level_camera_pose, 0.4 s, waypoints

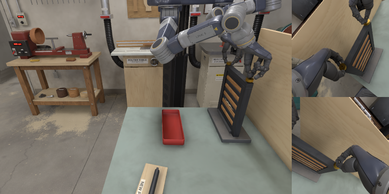R 405 255 642, 1 100 0, 100 -1 -4, 0, tips 19 44 124, 25 53 127, 6 62 126, -10 40 66, -21 39 60. L 419 267 862, 0 100 0, -81 0 59, 17, tips 13 -28 124, 25 -61 126, 6 -59 125, -10 -40 61, -21 -40 55. Base. Camera 578, -1 47 88, 100 3 0
R601564411501600500600499496000t500500500i500500500m500500500r500500500l500500500 L605567466500600500419500559017t500500500i500500500m500500500r500500500l500500500 B500500500

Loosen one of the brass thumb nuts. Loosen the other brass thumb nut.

R601567410500600500584500554000t499518491i495483493m500487495r500500497l501500497 L605567465500600500400500503002t507479493i497514495m499510495r500499495l500499497
